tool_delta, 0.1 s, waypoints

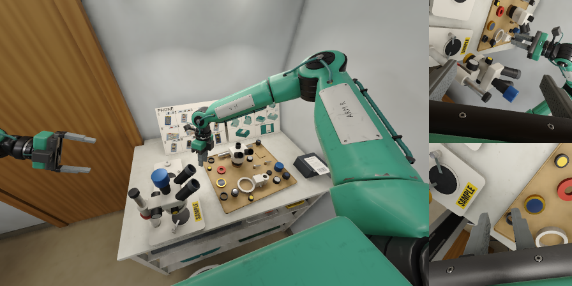R -51 503 422, -4 97 -23, 43 22 87, 28. L -435 369 333, 83 50 23, 39 -84 39, 110. Base. Camera 695, 0 68 74, 100 0 0

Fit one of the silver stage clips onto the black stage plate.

R482513498502500510500 L500500500501501500500 B500499500
